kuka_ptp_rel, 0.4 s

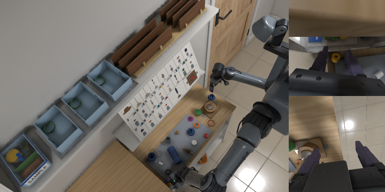R joints 7 -3 -18 95 -2 -102 20, 451 -108 123, 0 0 -100, 0 -100 0, 94. L joints -12 76 -48 88 -2 -39 -27, 279 651 27, 32 50 -81, 94 -25 22, 44. Torso joints 575. Base. Camera -17 803 1694, 45 -28 -85, -72 -67 -16

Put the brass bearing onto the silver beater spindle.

L: PTP_REL {A1 0.03, A2 -0.03, A3 0.02, A4 -0.10, A5 -0.02, A6 0.14, A7 -0.03}
L: GRIP(4.5)
